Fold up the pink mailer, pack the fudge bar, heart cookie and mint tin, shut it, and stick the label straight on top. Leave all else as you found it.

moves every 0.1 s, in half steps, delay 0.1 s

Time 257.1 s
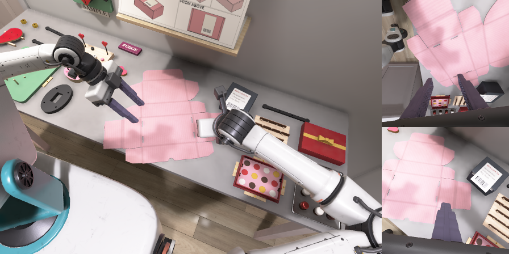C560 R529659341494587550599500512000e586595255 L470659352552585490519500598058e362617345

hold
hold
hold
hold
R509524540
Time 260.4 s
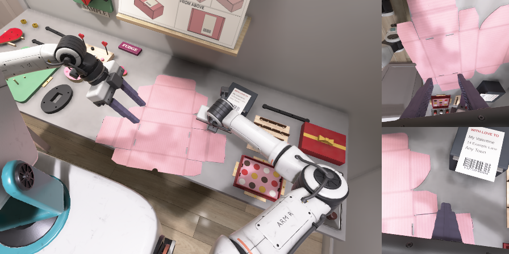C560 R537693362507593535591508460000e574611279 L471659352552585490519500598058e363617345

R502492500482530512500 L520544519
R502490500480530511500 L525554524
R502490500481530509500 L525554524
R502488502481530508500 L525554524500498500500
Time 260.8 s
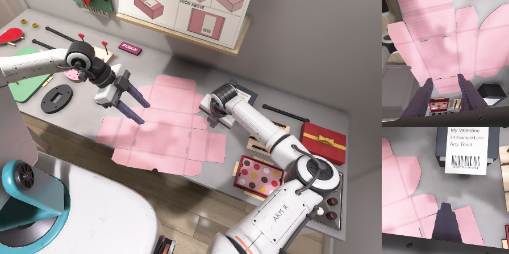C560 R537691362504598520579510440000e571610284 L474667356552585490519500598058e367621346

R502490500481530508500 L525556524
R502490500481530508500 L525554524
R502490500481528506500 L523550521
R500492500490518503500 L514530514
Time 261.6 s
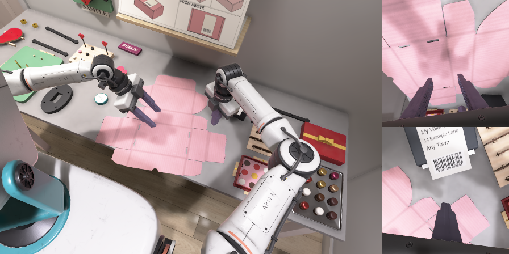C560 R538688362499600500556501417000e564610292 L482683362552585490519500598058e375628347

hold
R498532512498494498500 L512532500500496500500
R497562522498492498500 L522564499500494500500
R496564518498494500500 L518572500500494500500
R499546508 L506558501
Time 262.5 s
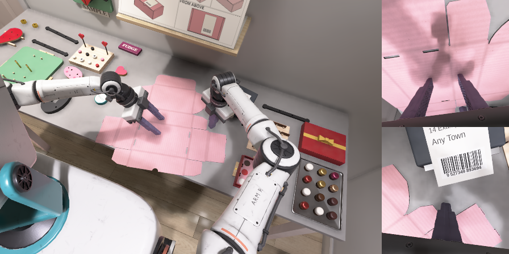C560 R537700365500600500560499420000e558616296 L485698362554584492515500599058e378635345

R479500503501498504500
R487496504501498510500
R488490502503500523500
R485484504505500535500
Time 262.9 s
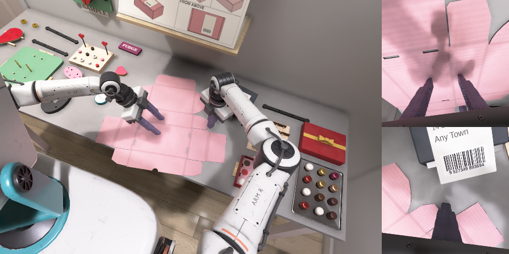C560 R536700366498600500560501420000e558616296 L485698362554584492515500599058e377635344

R481478504505500539500
R477476505505500539500
R471474506505498535500
R465476507504498531500
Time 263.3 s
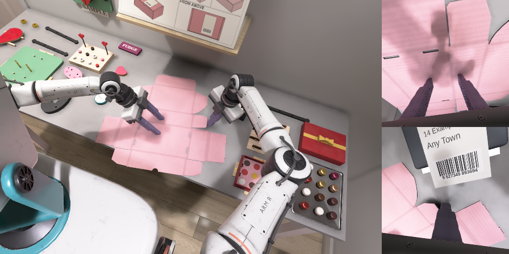C560 R535696366474596504557518420000e563618291 L485698362554584492515500599058e377635344

R453478508
R448482509500500502500
R452486510499500492500 L492528501501498506500
R456494510498500484500
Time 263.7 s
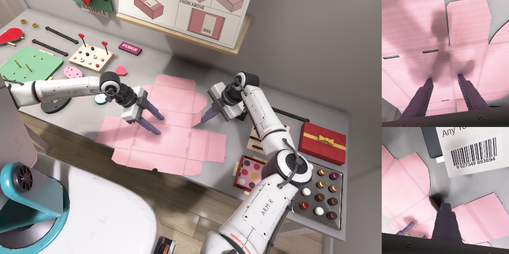C560 R526691367462592505555527420000e563619290 L485698362554583492515500599058e377635344

R454502510497500477500
R457512508496500473500
R461522507496500473500e454486540
R467532508496500473500e448488539
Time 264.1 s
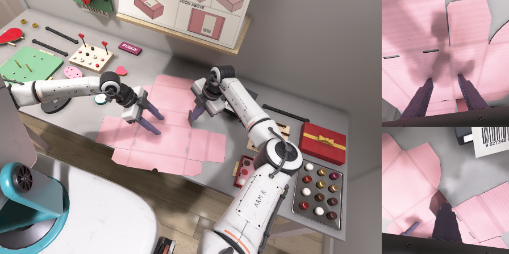C560 R516691368478597503558516420000e557615297 L485698362554584492515500599058e377635344

R475538507496500473500
R481540506496500473500
R490526503496500483500
R496510501
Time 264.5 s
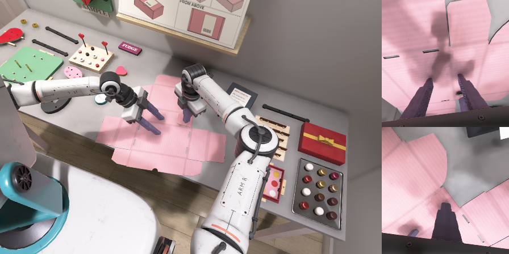C560 R510698369498600500560501420000e545614304 L485698362554584492515500599058e377635344

hold
R496502501 L494528501
R496474499
R495442491
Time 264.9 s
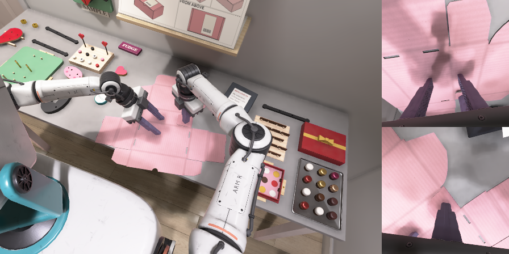C560 R510698369501600500560499420000e544614305 L485698362554584492515500599058e377635344

R499438476
R496454455
R489470428
R482480409
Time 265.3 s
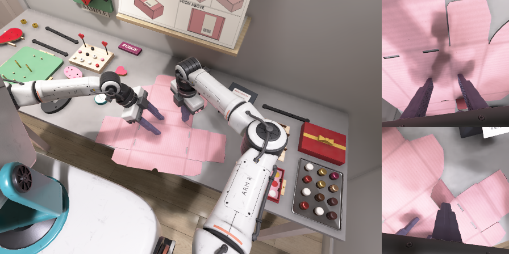C560 R509687364501600500560500420000e550608302 L485698362554584492515500599058e377635344

R471494401
R463506402
R456516403
R454520405
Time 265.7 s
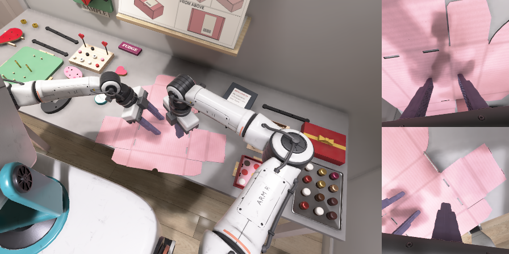C560 R503684343501600501560500420000e560606296 L485698362554584492515500599058e377635344

R454520405
R454518405
R454518405
R457516414
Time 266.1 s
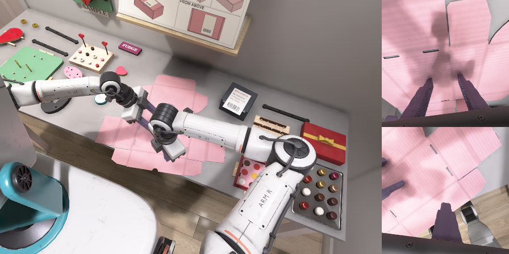C560 R493688321501600500560500420000e562609294 L485698362554584492515500599058e377635344

R473510446
hold
hold
hold
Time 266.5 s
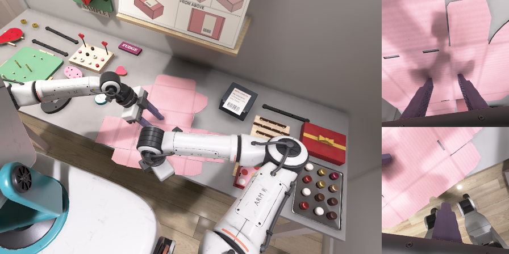C560 R487690309501600500560500420000e560612295 L485698362554584492515500599058e378635345

R502502502
R502502502500500500500
R501504504
R501504504
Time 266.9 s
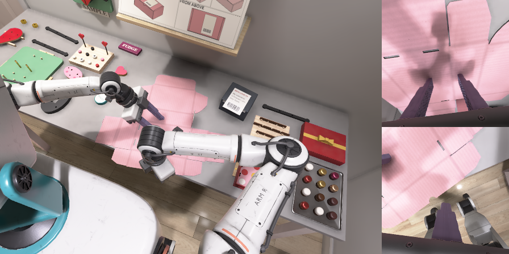C560 R487690309501600500560500420000e560612295 L485698362554584492515500599058e377635344

hold
hold
R499530504
R497556506
R499556508
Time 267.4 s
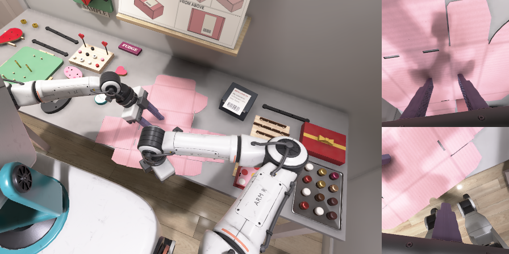C560 R487693309501600500560499420000e560613295 L485698362554584492515500599058e378635345

R501540508
R502522516
R503506521502500500500
R504492517512500498500
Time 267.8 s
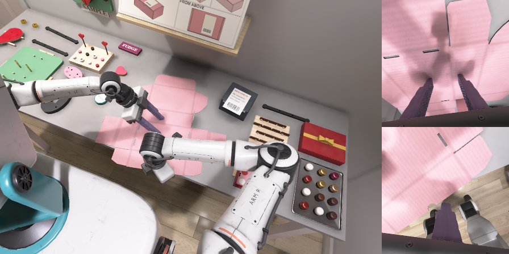C560 R487702311501600500560499420000e558618295 L485698362554584492515500599058e377635345

R504482515527500496500
R502478514535500495500
R502478514537500495500
R502476516537500495500
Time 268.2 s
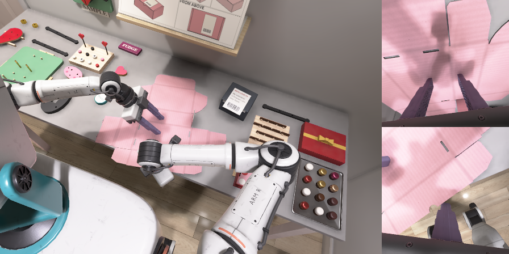C560 R488699313503599515560510421000e559617295 L485698363554584492514500599058e377635345

R501474520533500496500e493496507
R501472524525500497500e495488509
R502472529516500498500
R504470543
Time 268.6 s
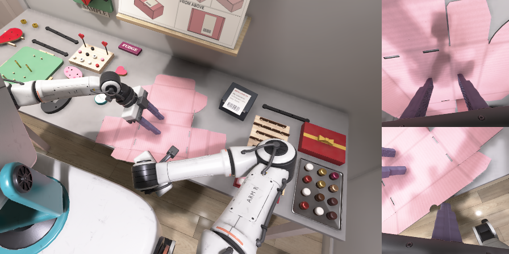C560 R488695315506593536561525425000e557617296 L485698363554584493514500599058e377635345

R507470555502500500500
R514478564496500501500
R518490563490500503500
R522500561486500502500
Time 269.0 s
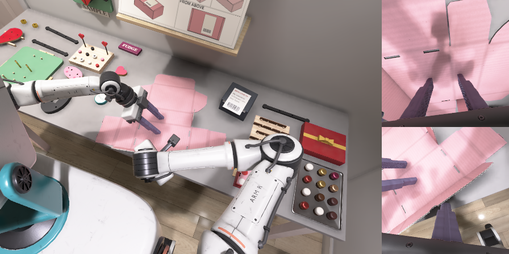C560 R489689324506593537561526425000e559611296 L485698363554584493514500599058e377635345

R527510558484502502500
R527520554484502502500
R526530550482502502500
R523540541479502503500
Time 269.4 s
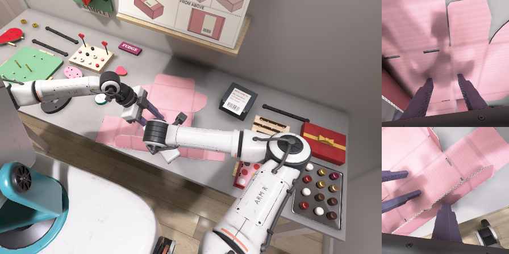C560 R493690335504597526561518423000e560609295 L485698363554584493514500599058e377635345

R520544533477502503500
R519538525486502500500
hold
hold
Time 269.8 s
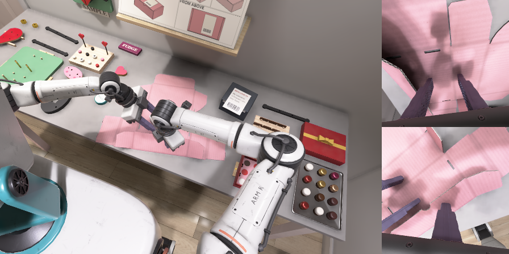C560 R494694340501599511561509421000e558610297 L484698363554584493514499599057e378635344

hold
hold
hold
hold
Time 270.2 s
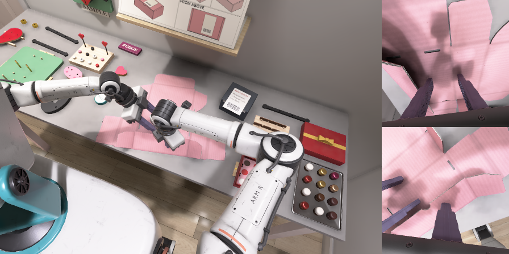C560 R494695340501599512561509421000e558611297 L484698363554584493514499599057e378635345

hold
hold
hold
hold
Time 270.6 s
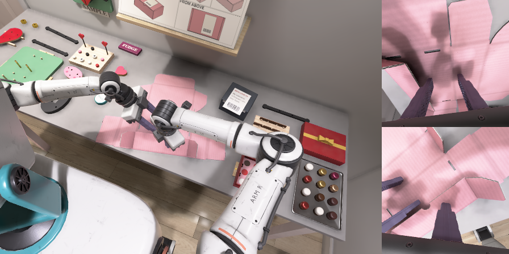C560 R494696341501599512561509421000e558611297 L484698363554584493514500599057e377635345

hold
hold
hold
hold
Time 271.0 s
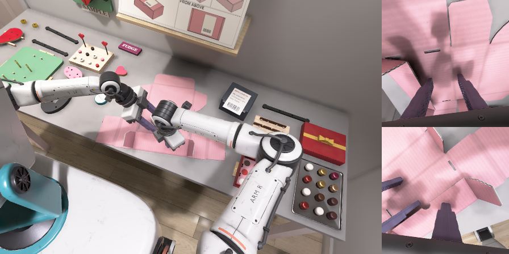C560 R494696341501599512561509421000e558611297 L484698363554584493514500599057e377635345

hold
R517514506
R521514507
R525514507
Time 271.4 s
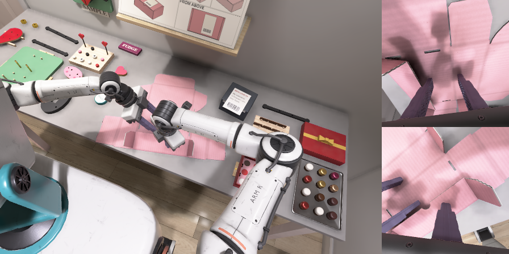C560 R494696341500599512561509421000e558611297 L484698363554584493514500599057e377635345

R527514506499502496500
R527514506
R528514504
R530514504
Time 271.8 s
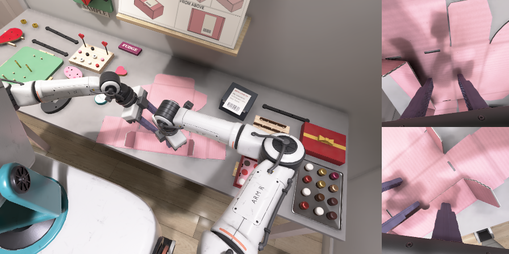C560 R495696341500599512561510422000e559611296 L485698363554584493513499599058e377635345

R530514504
R530514504
R528516504
R528516502
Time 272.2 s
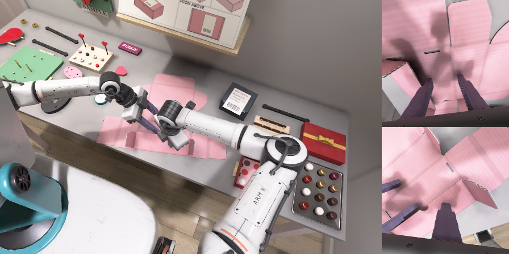C560 R497696341499599512561510422000e560611295 L485698363554584493513499599058e378635345

R530516502
R530516502
R532514502
R532514502499502494500
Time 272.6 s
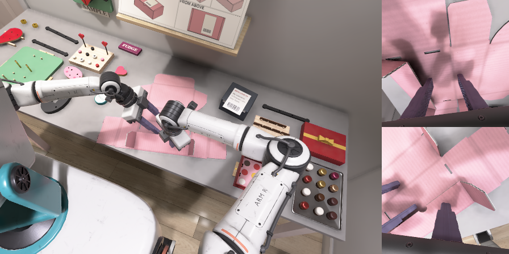C560 R498696341499599513561510422000e561611294 L485698363554584493513500599058e378635344

R530516502
R530516504
R530516502
R530516502
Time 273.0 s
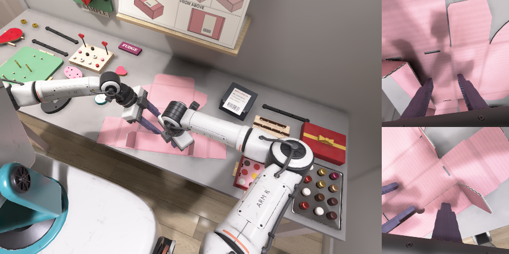C560 R500696341499599513562511422000e562611293 L485698363554584493513500599058e378635344

R530516502
R530516502
R530516502
R530516502
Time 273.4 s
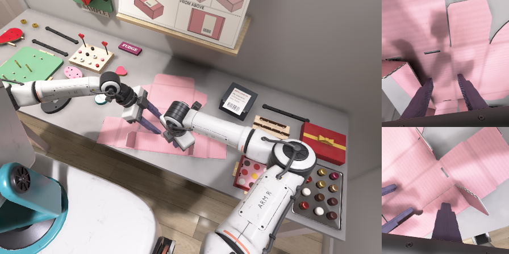C560 R502696341499599513562511422000e563611292 L485698363555584493513500599058e378635344

R530516502
R530516502
R532516502
R532516502497504494500
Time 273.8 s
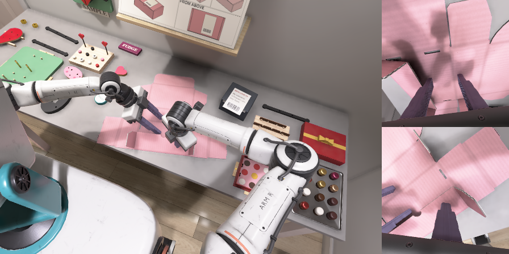C560 R503696341499599513562511422000e564610292 L485698363555584493513500599058e378635344

R531510498
R523484477501510494500
R514458455507518495500
R496456443506524499500
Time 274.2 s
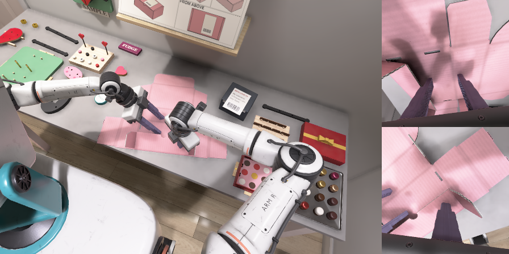C560 R506694339501599514560510421000e566609289 L485698363555584493513500599058e377635344

R490472442504530503500
R493490447499534506500
R501500450495534505500
R504506454493534505500e512500485
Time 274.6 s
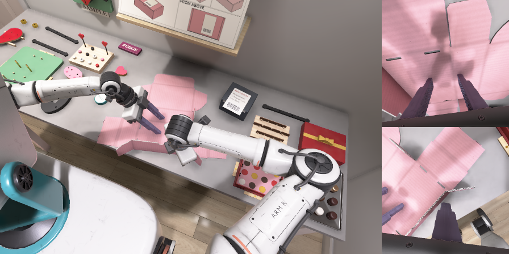C560 R505687327503599517542514410000e571607285 L485698363554584493513500599058e377635344

R510510457491534505500
R514512459489532507500
R517514460489532507540
R525514467491530505540
